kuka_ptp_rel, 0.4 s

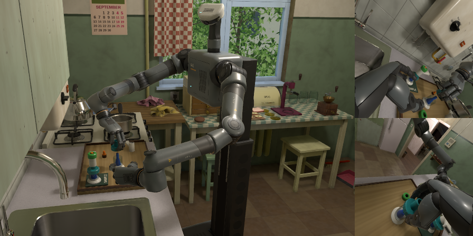R joints 61 24 -54 72 97 -74 -62, 568 57 124, -2 4 -100, -35 94 5, 40, tips 16 18 123, 26 75 125, 6 75 125, -14 43 56. L joints 25 49 -15 62 129 -70 0, 596 282 137, -24 -95 -20, -96 22 15, 35, tips 17 -11 124, 27 -81 125, 6 -44 75, -13 -40 67. Torso joints 809. Camera 864 1374 726, -39 -86 -33, -91 41 2

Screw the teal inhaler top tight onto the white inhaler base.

R: PTP_REL {A1 1.23, A2 -2.94, A3 -0.15, A4 -4.62, A5 0.87, A6 -2.02, A7 -5.17}
R: GRIP(25.5)
L: PTP_REL {A1 0.03, A2 -0.02, A3 0.01, A4 -0.10, A5 0.01, A6 -0.06, A7 -0.04}
L: GRIP(34.8)
